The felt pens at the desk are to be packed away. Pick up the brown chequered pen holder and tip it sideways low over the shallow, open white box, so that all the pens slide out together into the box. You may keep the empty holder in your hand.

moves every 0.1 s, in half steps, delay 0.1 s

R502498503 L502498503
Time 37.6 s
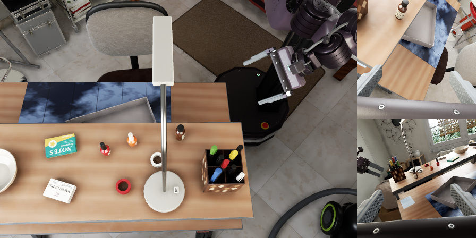C564 R536655478471507404407522530110e582710577 L560668365432573503462461584110e668660371

L503500493498502501500
L504506481495504503500
R503500501 L511510459491506504500
L516514435487508506500
L523518421486510507500e509516513
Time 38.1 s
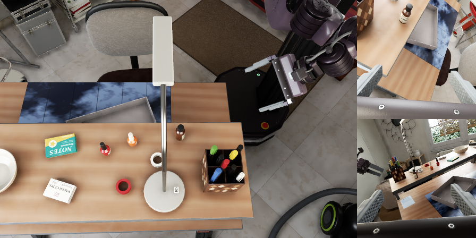C564 R536655478471507404407522530110e582710577 L561670358431572502466465587110e669660373

L527518416483512507500e501524504
L528518413483510507500e498520501
L528518413483510507500e498508497
L528516413483512507500e497498495
L525518413481512508500
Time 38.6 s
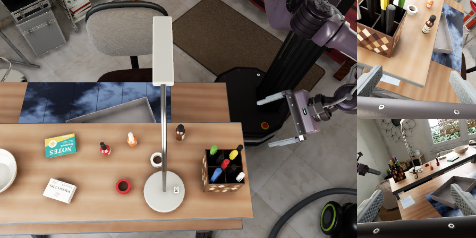C564 R536655477471507404407522530110e582710577 L568676333426567500479476595110e670665375

L516522414480512509500
L507526415480514509500
L490530429480514509500
L472530449480512509500
L468524471483510507500
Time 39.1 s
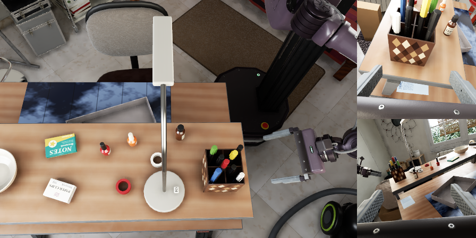C564 R536655477471507404407522530110e583710577 L569683311420560499493493600110e667662371

L474514491489506505500e487518487
L487504502494502502500
L497498502
L501498502498500501500
hold
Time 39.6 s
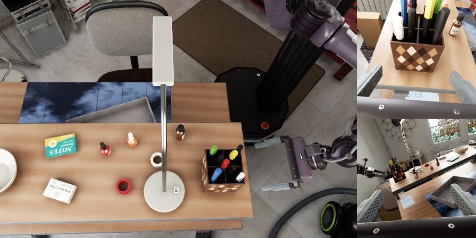C564 R536655478471507404407522530110e582710577 L564687308418558498497500600110e664665368

hold
hold
hold
L503496505
hold
hold
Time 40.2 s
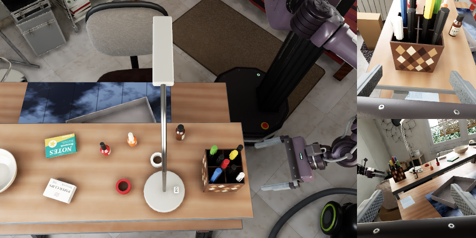C564 R536655478471507404407522530110e582710577 L564686308418557498497500600110e665665369

hold
L494502502
L483508500
L470516499
L460524498
L456526499
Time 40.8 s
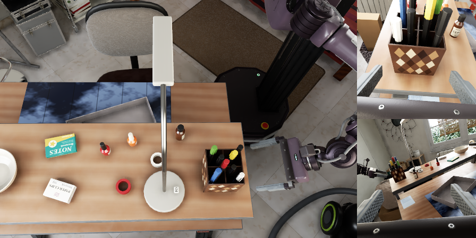C564 R536655478471507404407522530110e582710577 L560689308418557498498500600110e663666367

L456526499
L457526501
L457524501
L461522500e475510481
L467520501e477512484
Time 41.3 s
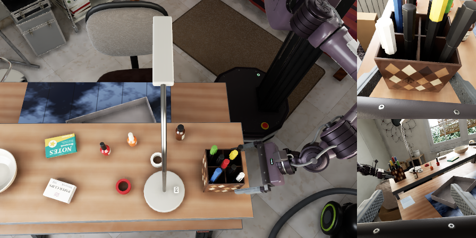C564 R536655477471507404407522530110e582710577 L547697307418557498498500600110e657667362

L477512501
L487506502
hold
hold
hold
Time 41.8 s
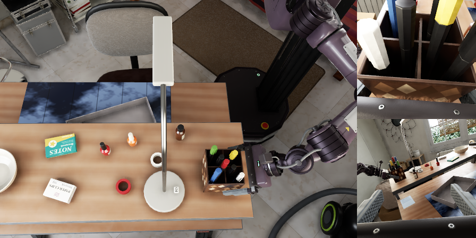C564 R536655478471507404407522530110e582710577 L541700307418557498497500600110e653669359

hold
L501498502500500500460
L501498502500500500460
L502498503500500500460
hold
L504498502500500500460
L504498502500500500490
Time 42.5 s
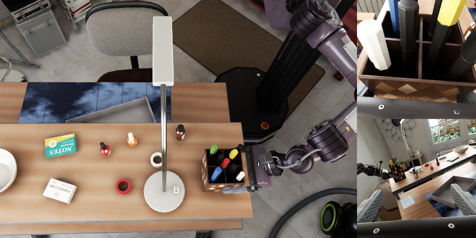C564 R536655477471507404407522530110e582710577 L540700307418557498497500600100e653669359

L503496501500500500490
L504488502500500500490
L504476502
L507458503
L512442504
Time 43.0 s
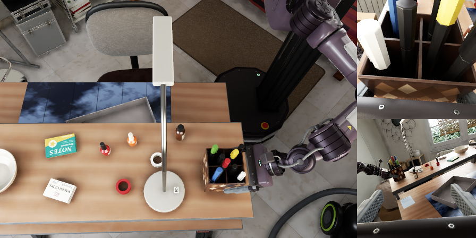C564 R536655477471507404407522530110e582710577 L541698307419558498497500600100e653668359

L521434505e501492502
L527438504
L524454503
L518472502
L510486500
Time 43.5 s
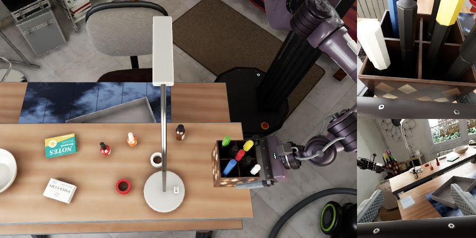C564 R536655477471507404407522530110e583710577 L546684308418558498497500600100e654665360

L504494502
hold
hold
L502484513504498502500
L498474528511494505500
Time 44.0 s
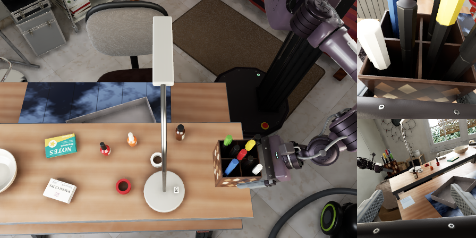C564 R536655477471507404407522530110e583710577 L547683308418558498497499600100e655664360

L490458548517488508500
L482446566523484509500
L476444577527482508500e496524501
L469450582529482507500e487524495
L462456582529480507500e482520491
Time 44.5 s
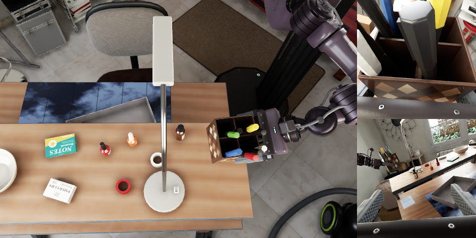C564 R536655478471507404407522530110e583710577 L542671324415553498484478596100e655669361

L456462581529480507500e479512488
L451468584527480508500e474506484
L446474583527478508500e469500480
L442480581527478508500e457492473
L437488582527478508500
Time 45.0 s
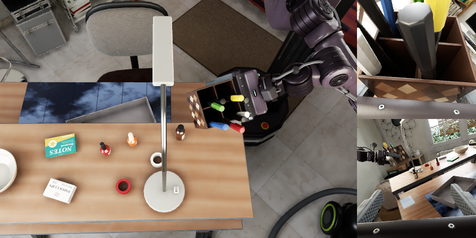C564 R536655477471507405407522530110e583710577 L528663346413549494467452581100e649671357

L433496580527476508500
L431502576526476506500
L427506574526476506500
L425510571526476506500
L424518567525476507500
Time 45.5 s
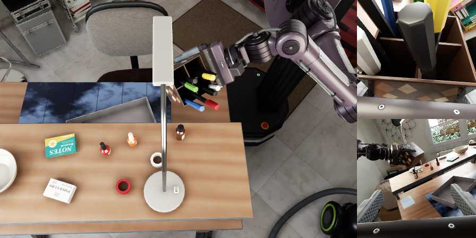C564 R536655477471507405407522530110e582710577 L507664367413547486454432556100e631663348

L422522563525476507500
L422526559523476506500
L421532554523474506500
L420536550522474507500e377476522
L420540546522474507500
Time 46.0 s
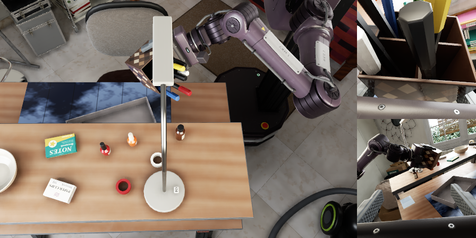C564 R536655477471507405407523530110e582710577 L484673383415547477448419526100e598654346

L420542538522474507500
L422550534521472505500
L420554526520472508500
L422556520520472508500
L425560510520472508500
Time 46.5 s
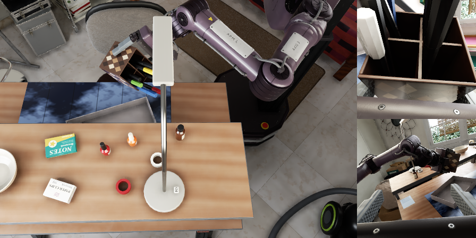C564 R536655478471507405407523530110e582710577 L461687393420548465451413495100e569653358

L426562502521472510500
L431564492521470510500e444520556
L437566483518470509500
L442566472517470510500
L448568460518470512500
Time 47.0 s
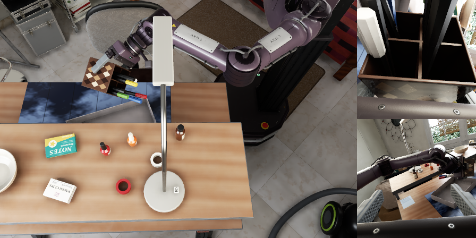C564 R536655478471507405407523530110e582710577 L440706392427550453464414465100e552659373

L455566448518470512500
L464566437518472512500
L474558433515474511500
L485548435510478510500
L493530451507486507500
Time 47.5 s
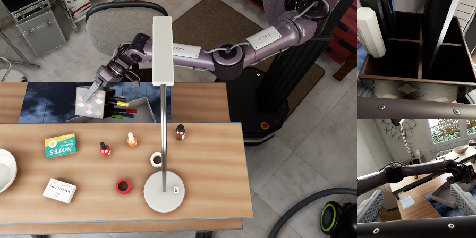C564 R536655477471507405407523530110e582710577 L428726377436551442487419443100e545670387

L500514468505492504500
L503502483
L505498494498498501500
hold
hold
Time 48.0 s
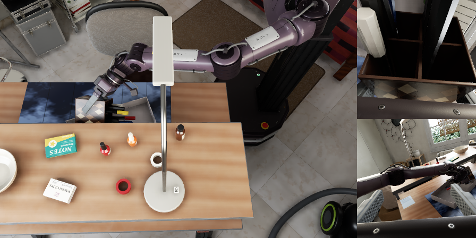C564 R536655478471507405407522530110e582710577 L428729372438551441491420441100e545672388

hold
hold
L504494499
hold
hold
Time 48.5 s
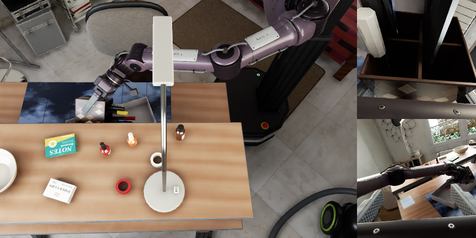C564 R536655478471507404407523530110e582710577 L428729372438551440491420441100e545672388

L504494502
hold
hold
L507498495501500504500
L511504488502500513500
L518508480501500523500
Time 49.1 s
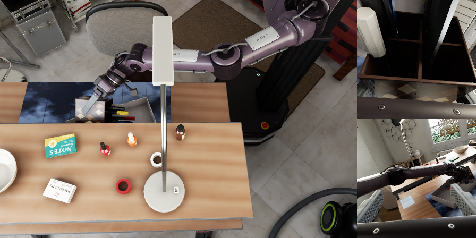C564 R536655478471507404407523530110e582710577 L428729371437550441492420440100e545672387

L523508477502500530500e524508464
L525504480501500533500e525502466
L525498487503500532500e520500472
L524494496503500525500
L519488499500500522500
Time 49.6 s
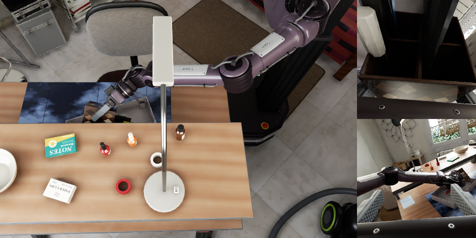C564 R536655477471507404407522530110e582711577 L434731366425532442516423438100e553673374

L517488500502500520500
L517488500501500519500
L514490500501500519500
L510490500501500519500
L493488505500500517500
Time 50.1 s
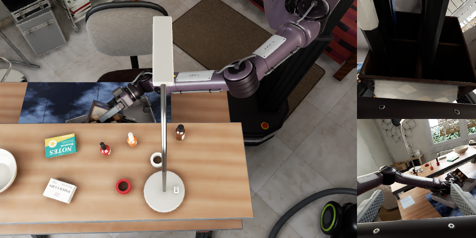C564 R536655477471507404407522530110e582710577 L437730365421519442529428436100e555672372

L474484508500500514500
L462486512500500510500
L454484515500500507500
L453482513
L454478515499500503500
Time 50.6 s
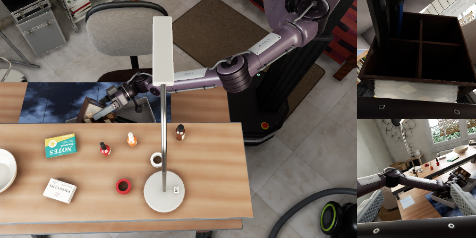C564 R536655478471507405407523530110e582710577 L429727367419510442537433436100e550676380

L460474516
L466466518
L478456520499500503500
L490450521
L499448520e494474499
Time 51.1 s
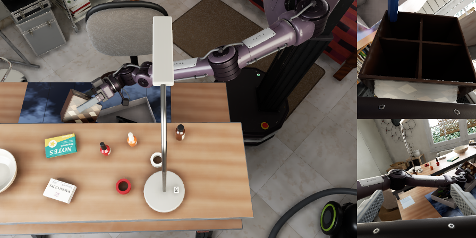C564 R536655478471507405407523530110e582710577 L418719371419509442538433436100e545677390

L503450515
L505462514
L504476509
hold
L504494502
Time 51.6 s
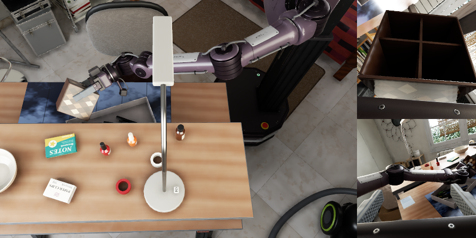C564 R536655478471507404407522530110e583710577 L418709375419509442539434436100e545671387

hold
hold
L503490508499500496500
L500484514499500491500
L499474527499500484500
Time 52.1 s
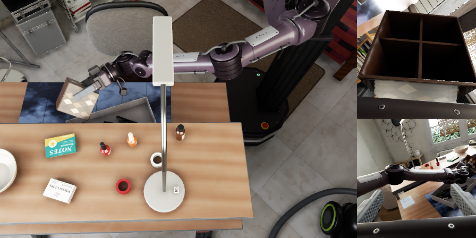C564 R536655477471507404407523530110e582710577 L417709376419510442537433436100e545670387

L497466538497500475500
L498460543497500471500
L499464544497500471500
L499464544497500471500
L499466544497500471500
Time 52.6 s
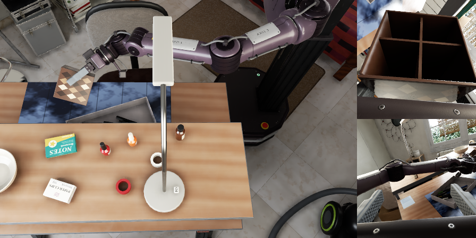C564 R536655478471507404407522530110e582710577 L416701385423527442521425438100e543666390

L500470539498500472500
L501474533499500477500
L504482524497500485500
L506488515499500491500
hold
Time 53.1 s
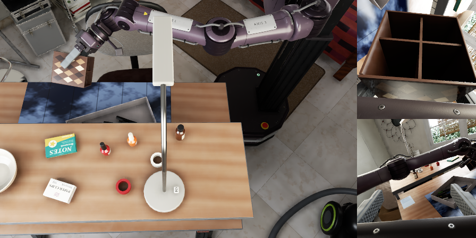C564 R536655478471507404407523530110e582710577 L415694395431543441502420439100e538661403

hold
hold
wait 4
L506498501
hold
hold
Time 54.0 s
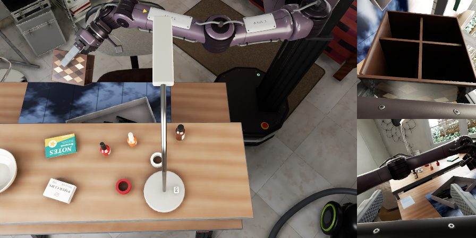C564 R536655478471507404407523530110e582710577 L415694396432544441501421439100e538661404

hold
hold
hold
hold
L506496501
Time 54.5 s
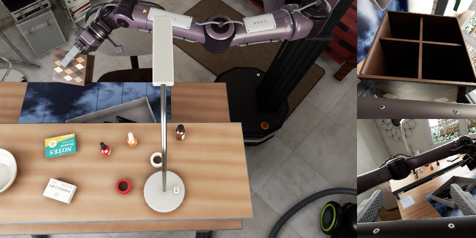C564 R536655478471507404407523530110e582710577 L415694396432544441501421439100e538661404

hold
hold
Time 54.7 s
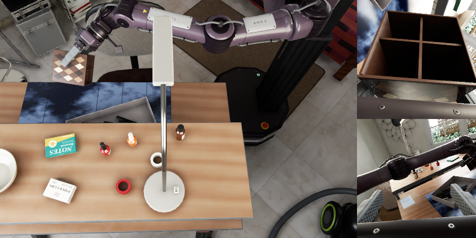C564 R536655478471507404407523530110e582710577 L415694396432544441501421439100e538661404

hold
hold
hold
hold
hold
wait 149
done
